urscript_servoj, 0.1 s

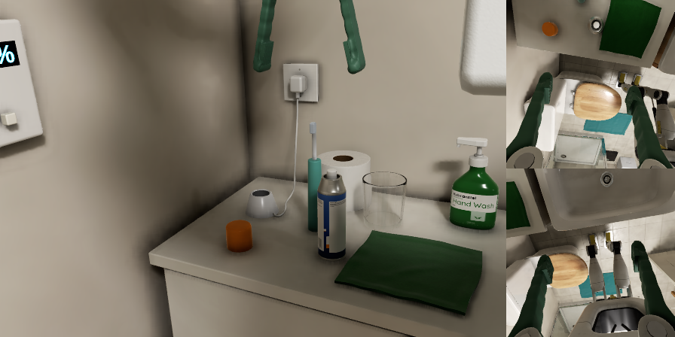R joints 168 -6 -98 89 -76 49 -172, 428 61 392, 0 0 -100, 0 -100 0, 124. L joints 24 135 2 107 -69 41 118, 431 568 335, 0 0 -100, 0 -100 0, 117. Torso joints 430. Camera -144 325 408, 82 47 -33, 48 -87 -6
servoj([2.9367, -0.1018, -1.7104, 1.5563, -1.3323, 0.8504, -3.0096]) # right
rq_move(0) # right
servoj([0.4203, 2.3596, 0.0286, 1.8640, -1.2030, 0.7160, 2.0525]) # left
rq_move(15) # left
set_torso([0.430])

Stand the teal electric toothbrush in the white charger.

servoj([2.9377, -0.1027, -1.7089, 1.5567, -1.3328, 0.8508, -3.0080]) # right
servoj([0.3895, 2.2978, 0.0443, 1.8730, -1.1494, 0.5954, 2.1465]) # left
rq_move(73) # left
